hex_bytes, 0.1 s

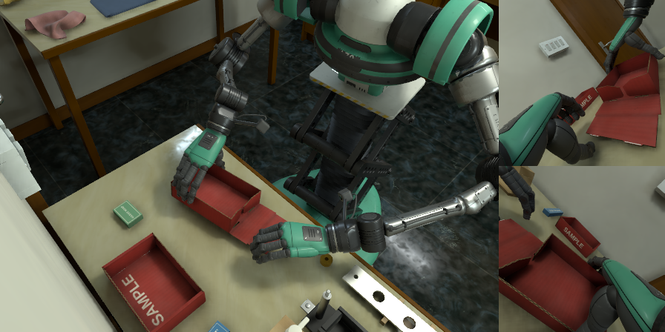R -98 755 603, -12 98 -17, -51 -21 -84, 96, tips 15 -25 115, 22 119 116, 4 117 118, -13 114 117, -29 114 96. L 50 760 427, -62 79 -2, 79 62 2, 49, tips 15 -15 124, 21 -79 125, 4 -80 125, -12 -80 121, -27 -82 109. Base. Camera 794, 1 75 66, 100 -1 0

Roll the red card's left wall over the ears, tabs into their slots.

8037F97EB79D7FA8010008008008007F180E7F280080080080080080080080080083E7C5828800800800779800800800800800800800800800800800800800800800800800800
